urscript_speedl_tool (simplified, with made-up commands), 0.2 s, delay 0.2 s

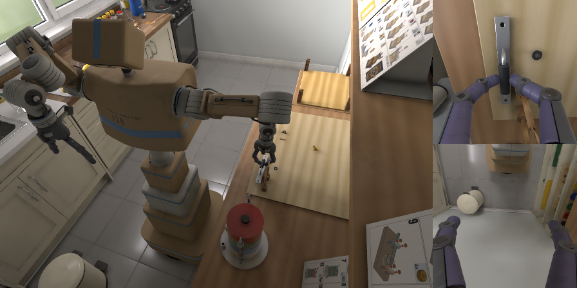R -496 564 493, 0 100 0, 94 0 -33, 126, tips 0 -74 146, 0 74 147. L 151 898 684, 0 100 0, 94 0 -35, 10, tips 0 13 146, 0 -14 146. Base. Camera 957, -5 74 67, 100 7 0

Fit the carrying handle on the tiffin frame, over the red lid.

right: speedl(in_tool([-0.002, -0.003, 0.000, 0.00, 0.00, 0.00]), a=5)
right: rq_move(0)
right: set_thumb([0.000, 0.000, 0.000])
right: set_index([0.000, 0.000, 0.000])
left: speedl(in_tool([0.002, 0.003, -0.234, 0.00, 0.00, 0.00]), a=5)
left: rq_move(255)
left: set_thumb([0.000, 0.000, 0.000])
left: set_index([0.000, 0.000, 0.000])
set_base([0.000, 0.000, 0.00])
